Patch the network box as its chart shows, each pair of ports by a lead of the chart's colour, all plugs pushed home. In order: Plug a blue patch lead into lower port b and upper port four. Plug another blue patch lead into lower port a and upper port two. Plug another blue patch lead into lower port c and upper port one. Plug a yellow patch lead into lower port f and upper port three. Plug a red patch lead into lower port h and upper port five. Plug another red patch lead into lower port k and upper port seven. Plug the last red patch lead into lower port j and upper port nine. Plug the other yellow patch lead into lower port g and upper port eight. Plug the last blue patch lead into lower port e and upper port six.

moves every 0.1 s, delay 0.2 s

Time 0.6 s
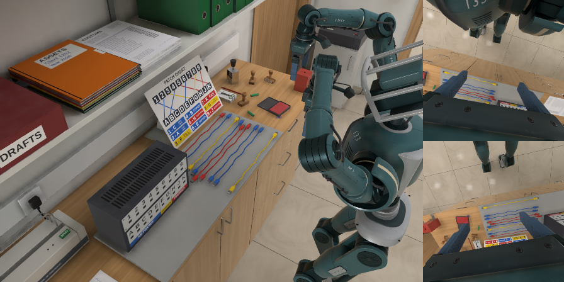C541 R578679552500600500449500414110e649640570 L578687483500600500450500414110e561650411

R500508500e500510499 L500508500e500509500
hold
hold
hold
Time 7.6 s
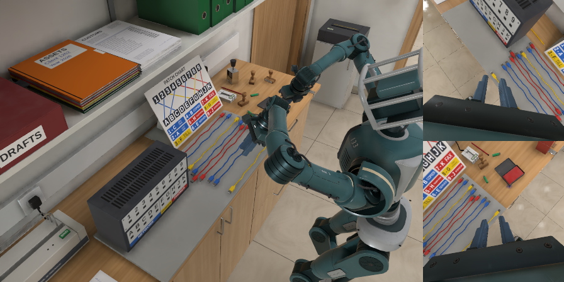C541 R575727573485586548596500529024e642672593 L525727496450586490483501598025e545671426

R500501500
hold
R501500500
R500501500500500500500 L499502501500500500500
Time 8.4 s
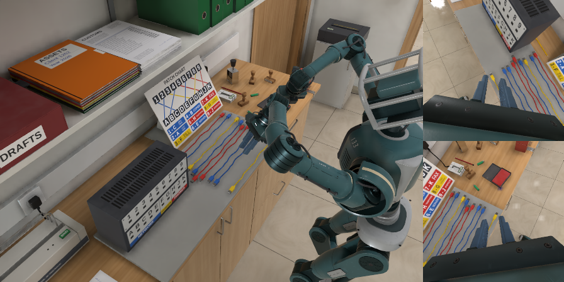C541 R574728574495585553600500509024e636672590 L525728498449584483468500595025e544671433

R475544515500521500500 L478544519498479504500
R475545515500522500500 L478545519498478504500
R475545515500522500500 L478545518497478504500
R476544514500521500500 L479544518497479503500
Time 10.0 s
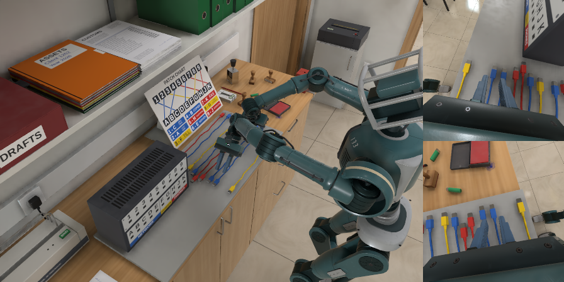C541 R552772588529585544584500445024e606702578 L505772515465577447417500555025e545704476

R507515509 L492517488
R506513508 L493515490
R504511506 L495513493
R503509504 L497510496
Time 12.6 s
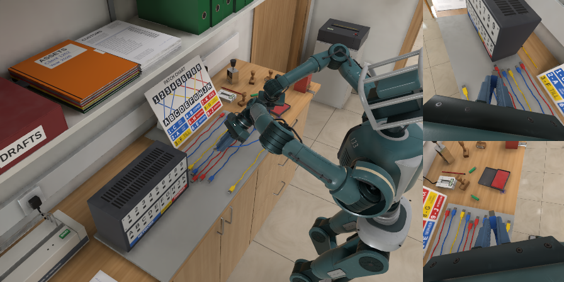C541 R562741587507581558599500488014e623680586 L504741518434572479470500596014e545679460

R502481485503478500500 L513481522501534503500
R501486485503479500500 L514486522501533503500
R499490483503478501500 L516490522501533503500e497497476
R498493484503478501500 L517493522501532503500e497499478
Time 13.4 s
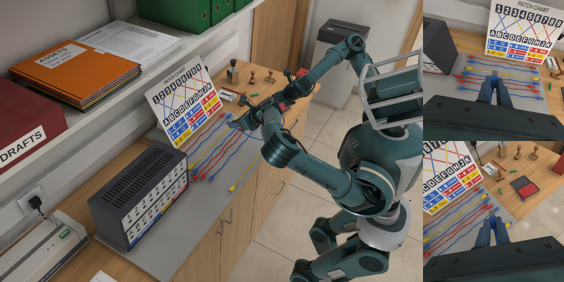C541 R563728574467575557586499551014e637671590 L517728537441565548563501577014e544672439

R500500499 L501500502500502500500
hold
hold
hold
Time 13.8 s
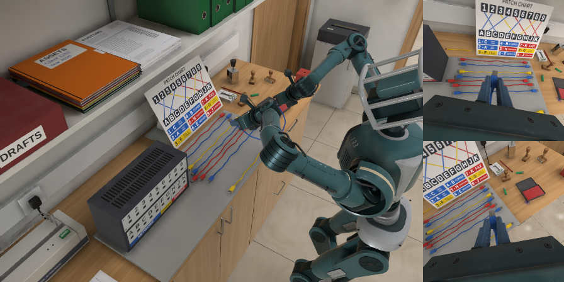C541 R563727572462574555582500557014e639671591 L519728539446564554571501570014e543674436

B500502501
B501505503
B502509504
B502512506
B503516508
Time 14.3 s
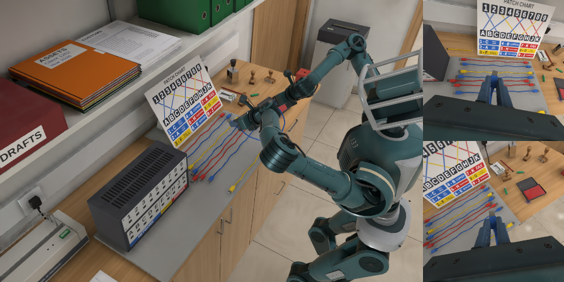C541 R562728571462574555582500558014e638671590 L517728537445564554571501571014e542674435

B503519509
B504522510
B504525513
B505528514
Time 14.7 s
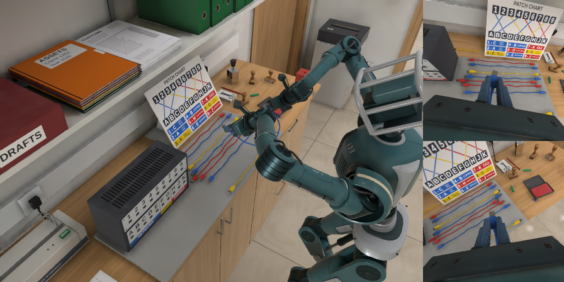C541 R554728563460574554580500560014e631671585 L511728528444564552569501572014e539674427

B505530515
B506532516
B506534517
B506536517
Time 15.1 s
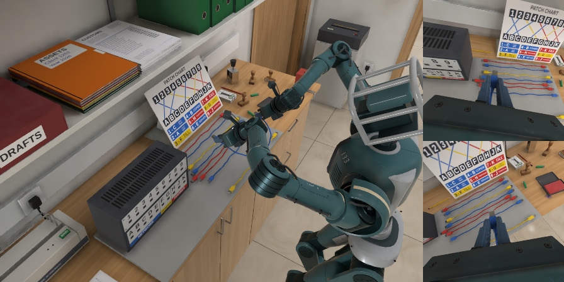C541 R542728548458574552578500563014e618671574 L501728512442564550566501575014e533674413

B506537518
B506537518
B506538519
B506538519
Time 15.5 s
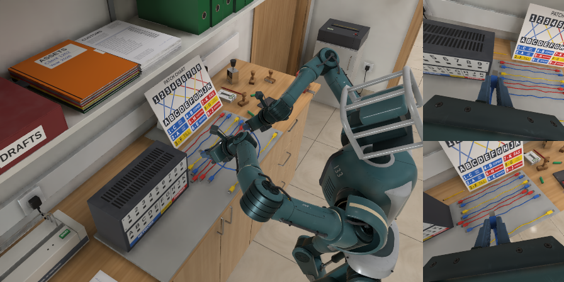C541 R528728530455574550574500567014e603671560 L488728491439564547562501579014e527674395

B506537519
B507537518
B507537518
B506536517
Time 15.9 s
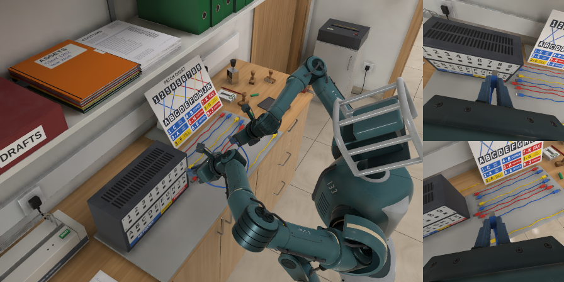C541 R515728509452574547570500571014e587671544 L477728469437564543557501582014e521674374

B505534517
L501499500 B505532516
B505529514
B505527513
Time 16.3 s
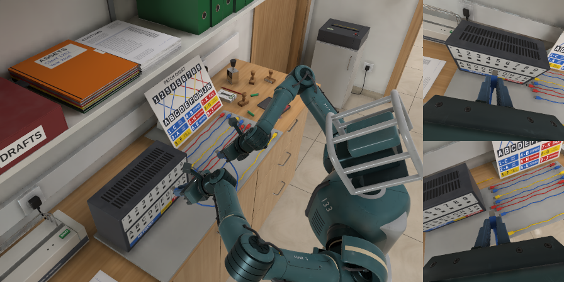C541 R503727490450574544566500575014e574671528 L468728447434564540552501585014e516674355

B504524512
B504522511
B503519509
B503515507
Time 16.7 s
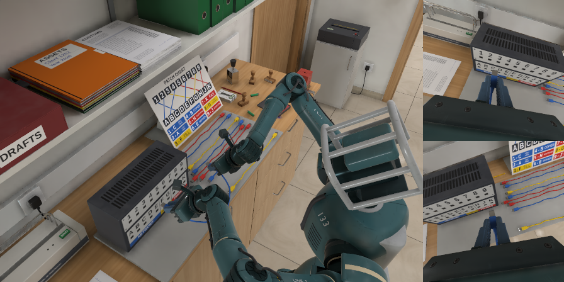C541 R495728475448574542563500578014e564671515 L462728431433564537549501587014e514674340

B502511506
B501508504
B501505503
hold
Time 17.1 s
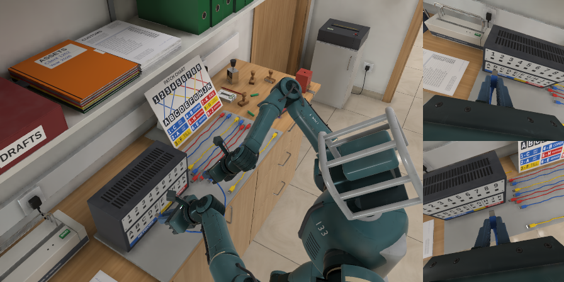C541 R491728467447574541561500579014e558671508 L459728422432564535547501588014e512674331

hold
hold
hold
hold
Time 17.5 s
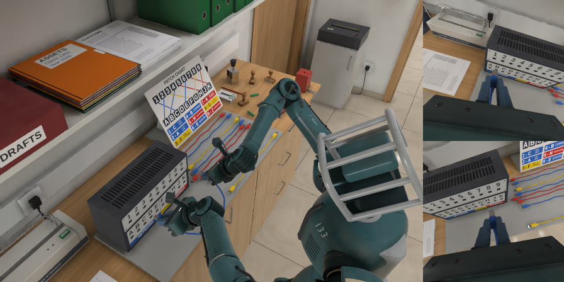C541 R490728466447574541561500579014e557671506 L458728421432564535547501588014e512674330

hold
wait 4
R499502500 L497510503499501499500
R498504500500499500500 L492523507499502497500
R497507500500498500500 L487536511498503496500
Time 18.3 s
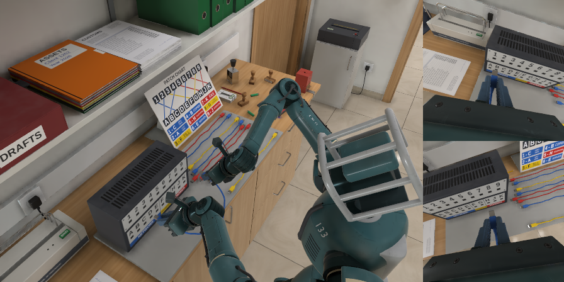C541 R490728466447574541561500579014e557671506 L458728421432564535547501588014e512674330

R496509500500497500500 L485544513497503495500e486521520
R496510501500497500500 L484549515497504494500e486523524
R496510501500498500500 L483550515497504494500e486527524
R496510500499498500500 L484546514497504495500e488527522
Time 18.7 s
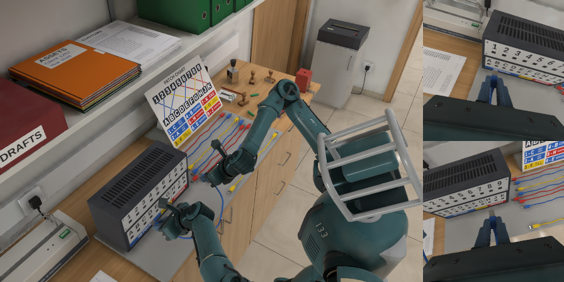C541 R489730466446574540559500581014e556673507 L453742425437569535550501587014e507681336

R497508500499498500500 L486539512498503496500e491525520
R499506500 L487530510499502498500e494521517
R500505500 L488523509499501499500
L489514507
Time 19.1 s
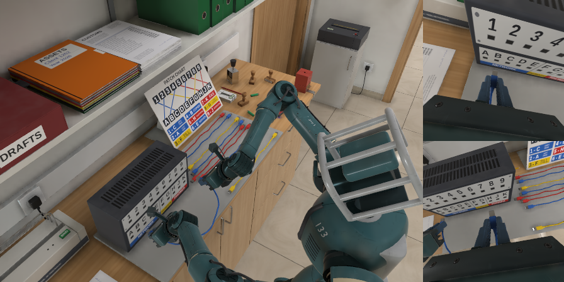C541 R487734466445575537556500583014e555675508 L446762432445576536555501584014e502692346

R500501500 L491506506
L493502504
L497501503
L498499501
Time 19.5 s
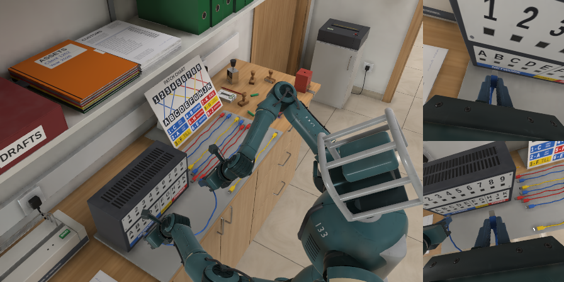C541 R487736466445575537556500583014e555675508 L441769435446576535556501583014e500698352

L499499500
hold
hold
L499500501
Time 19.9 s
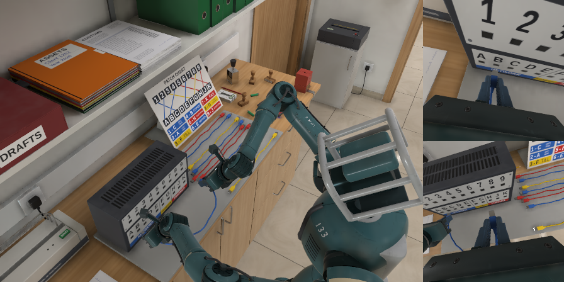C541 R487736466445575537556500583014e555675508 L440769436446576535556501583014e500699353

L497499502501500500500
L496498502
L495498502
L496499503
L496500503
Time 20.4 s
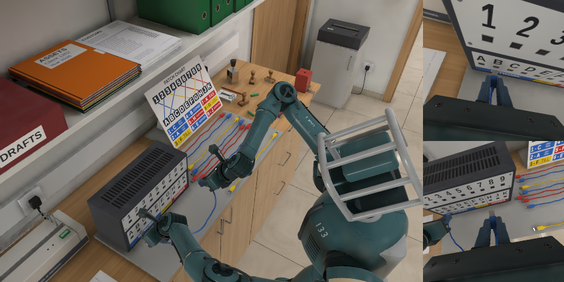C541 R487736466445575537556500583014e555675508 L439769436446576536556500583014e500700353

L496500503
L495500503
L495500503
L494499503
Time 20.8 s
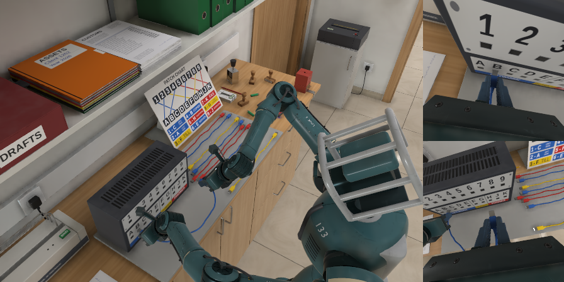C541 R487736466445575537556500583014e555675508 L437768438446576536556500583014e500701355

L493499504
L493499504
L492499504
L491499505501500501500
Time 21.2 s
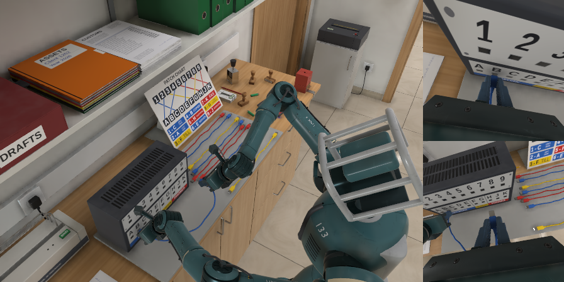C541 R488736466445574537556500583014e555675508 L436769439447577536556500583014e500702357

L490500506
hold
hold
hold
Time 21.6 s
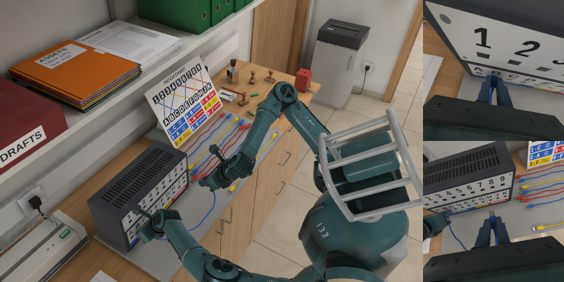C541 R488736466445574537556500583014e555675508 L435769439447577535556500583014e500704358

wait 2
L492500505
hold
L494500503
L497500501501500502510
L498500501501500501508
hold
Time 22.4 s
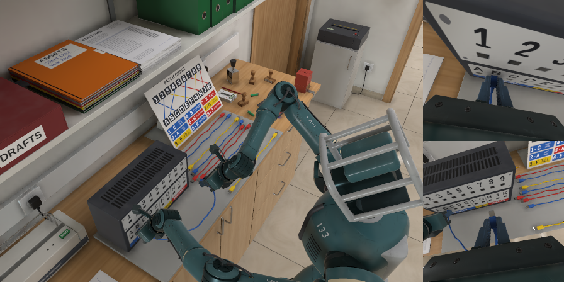C541 R488736466445574537556500583014e555675508 L435769439447577535556500583014e500703358

L500500500
hold
L505493497
R499500499 L512482492
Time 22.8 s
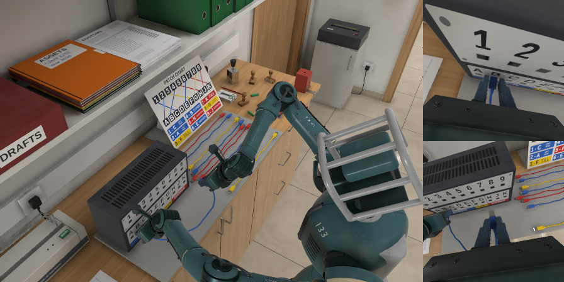C541 R487736466445575537556500583014e555675508 L434768440447576536556500583022e500703358

R499500499 L520469486e504470477
R498500498 L527459482e508462471
R496501497 L529455478500500500500e511463466
R492501495500499499500 L527453473501499501500e514466463
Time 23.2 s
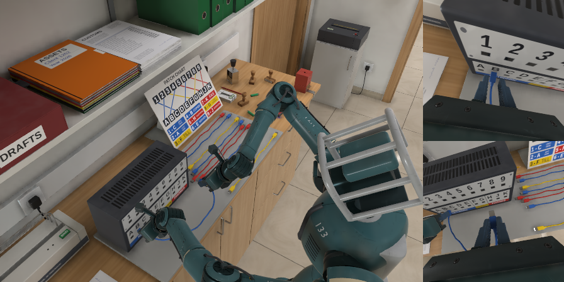C541 R487736466445575537556500583014e555675508 L439761436446576536556500583022e501696352

R481502489499499498500 L517457464501496501500
R469503481497499496500 L505461455501493502503
R459504475496499495500 L492469449502491502500
R454504472496499494500 L484475446502490503500e516493462
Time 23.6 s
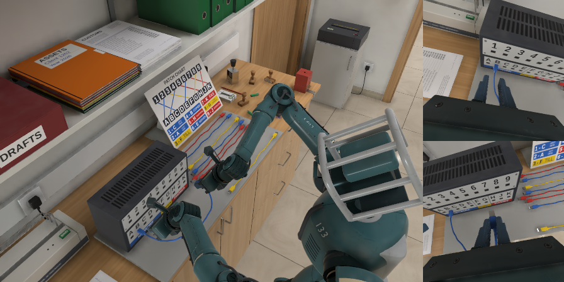C541 R482736463446576536555500583014e551676504 L450741424444575535553500585022e507681336

R455508475496499494500 L482480450501490503500e515495469
R460512480496499496500 L485484459501492503500e512498476
R468518491497499498500 L490490473500495502500
R476523501 L495495487500497501500
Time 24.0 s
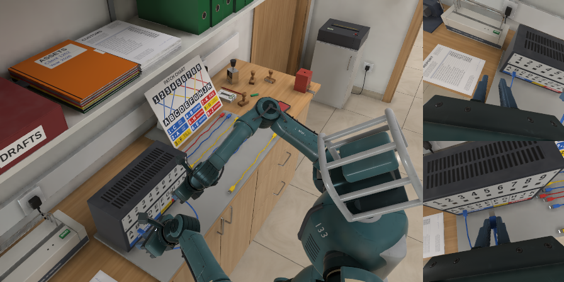C541 R463739452453583531555499584014e538681490 L444729401436571529541499591025e514677319

R484520507 L498498496
R489513508
R492506506
R495501503
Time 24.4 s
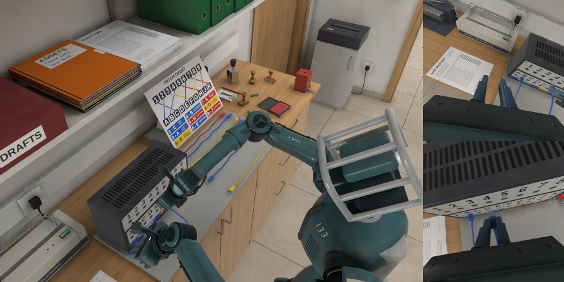C541 R452747451455584529554501584014e533689484 L441726394433570526536500593025e516677315

R498500501
hold
hold
R499500500
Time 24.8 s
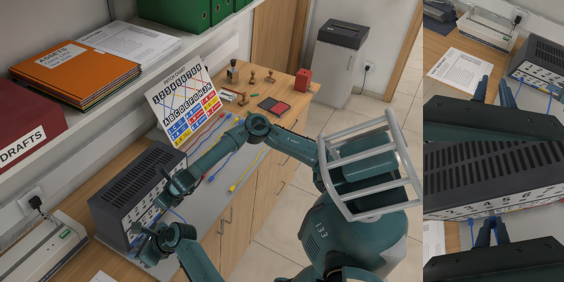C541 R450749452454584529554501584014e532691484 L441726393433570526536500593025e516677315

R497499501500501499500
R496498501
R496498501
R495499502
R495500503
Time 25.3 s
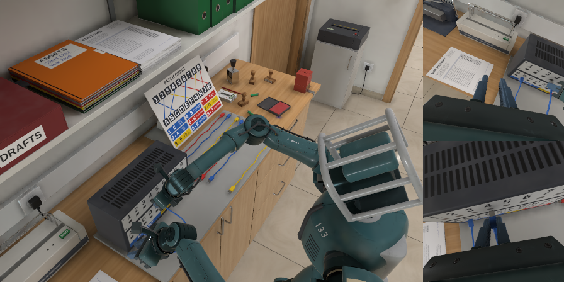C541 R449748452455585529555500584014e531691483 L441726394433570526536500593025e516677315

R495500503
R495500504
R494500505
R493500506
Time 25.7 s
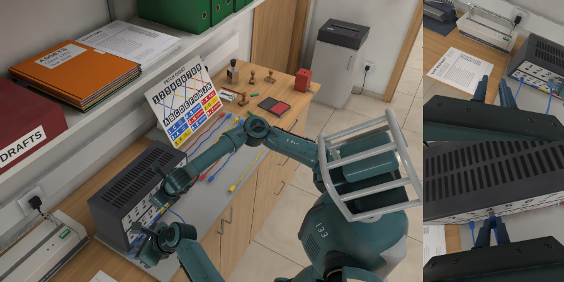C541 R447748453456585529555500584014e531692482 L441726393433570526536500593025e516677315

R493500505
R491500507
R490500508
R490500508
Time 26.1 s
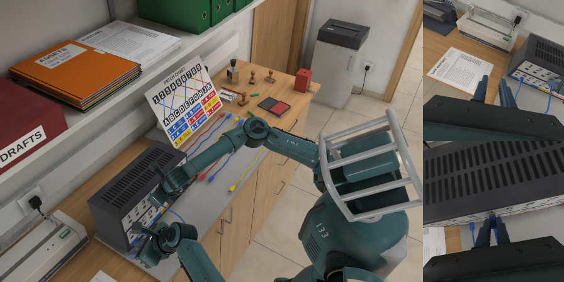C541 R446748454456585528554500584014e531693481 L442726393433569526536500593025e516677315

hold
hold
hold
R494500505
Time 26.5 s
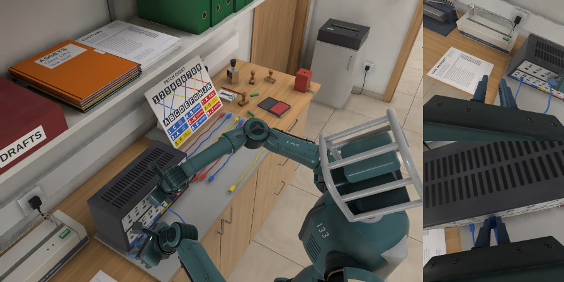C541 R445748454457586528554500584014e530693481 L442726393433569526536500593025e516677315

R496500503501500502511
R497500503
hold
hold
R499498501
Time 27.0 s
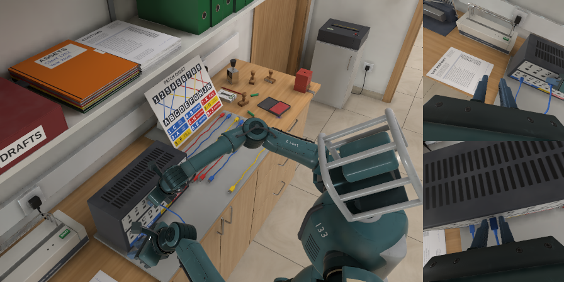C541 R444748455456585529554500584025e530693481 L441726394433570526536500593025e516677315

R503490498 L499500501500496500500
R510480495 L500500500500490500500
R519468493500501501500 L504499500500483500500
R527461495500502500500e514471509 L511500501499477499500
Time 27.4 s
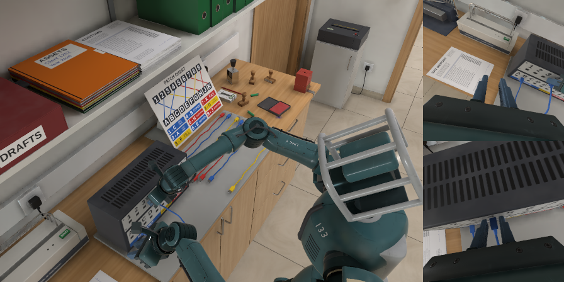C541 R445746455456585529554500584025e531692481 L441726394432570524533500594025e516677315

R535467508500505500500 L524500502499473496500
R541478523500508500500 L537501502500471494500
R543489533500510500500 L545501503501472494500e505482529
R544495538500511500500 L550501503501473493500
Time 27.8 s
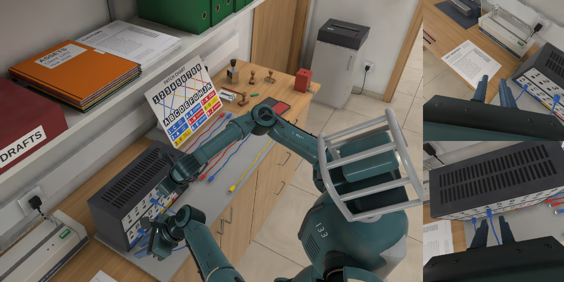C541 R456732454456584531558501582025e537681487 L446726394430572501501500600025e515671325

R544497540501511499500 L552501502502473492500
R543497540501511499500 L552501503503473492500
R541498538500511500500e532496530 L549501503504474493500
R538498536500510500500e532497527 L546501502504476494500
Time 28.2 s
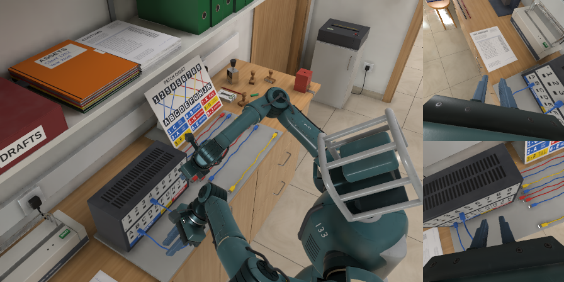C541 R475728470460584537569501572025e550676503 L468727394443578475460500592025e517665337

R529499527501508499500 L535501501503482495500
R519500518501506499500 L523501501502488496500
R509500509 L511501501501494497500
R503500503 L503500500501498499500
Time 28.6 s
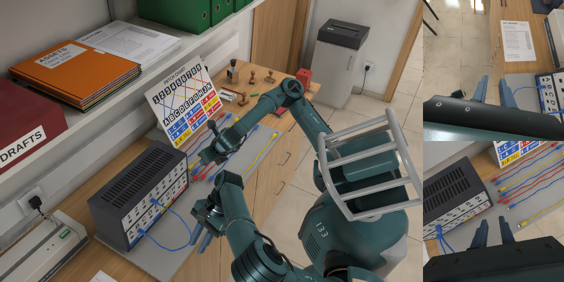C541 R491727484465584543579501562025e562675514 L487727395460584463431499572025e519661343

hold
hold
hold
B500497496
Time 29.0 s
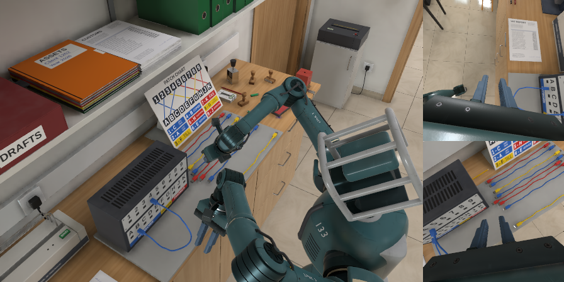C541 R494727487467583544580500560025e565675516 L489727395464585462427500568025e519661343

B501492489
B502487481
B503482474
B503477467
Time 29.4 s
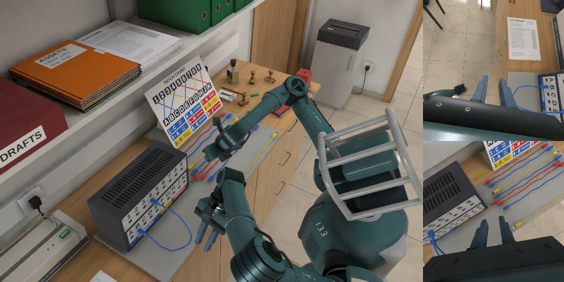C541 R495727489468583545581500558025e566675518 L489727398463585463428500569025e518661346

B503473461
B503471456
B504468453
B504465450
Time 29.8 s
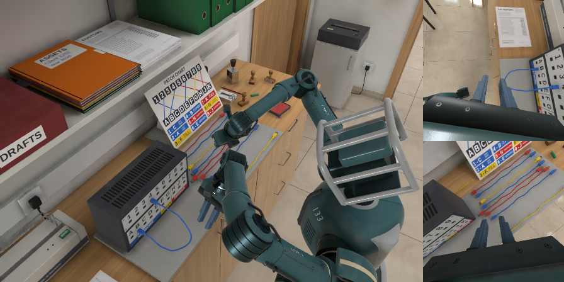C541 R505727509472583548587500550025e579675530 L491727419460585466435500576025e514661364

B504464448
L501500501 B504465448
B504465448
B504466450
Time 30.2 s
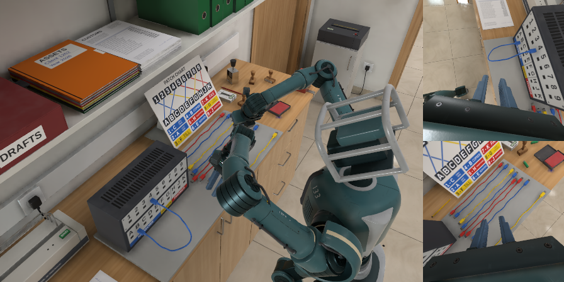C541 R525727538480584551593500536025e602676547 L497727451455585473448500585025e512661393

B504468453
B503471457
B503475463
L500500499500500500500 B503479469
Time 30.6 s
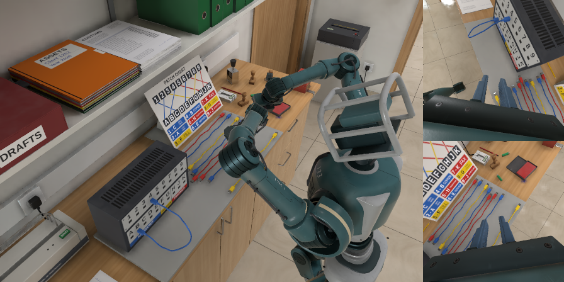C541 R550727564488584554598500521025e626676561 L508727482451585480462500592025e514661422

B502484476
B501489483
B501494491
hold
